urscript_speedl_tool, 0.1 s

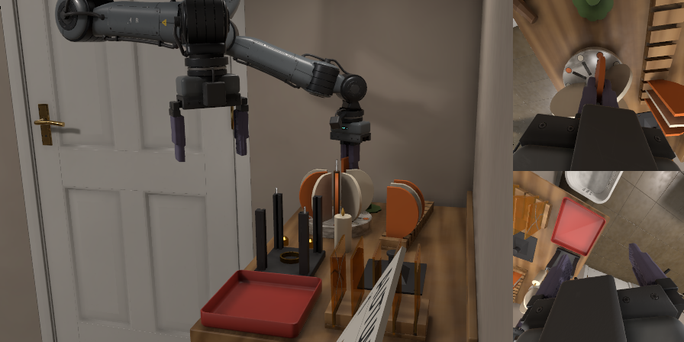R -81 191 971, 0 100 0, -94 0 -34, 94. L 235 358 1534, 0 100 0, 72 0 -69, 12. Base. Camera 1310, -1 23 97, 100 3 0

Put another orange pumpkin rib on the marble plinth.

speedl(in_tool([0.000, 0.000, 0.000, 0.00, 0.00, 0.00]), a=5) # right
rq_move(0) # right
speedl(in_tool([0.005, 0.000, 0.020, 0.00, 0.00, 0.00]), a=5) # left
rq_move(255) # left
set_base([0.000, 0.000, 0.00])
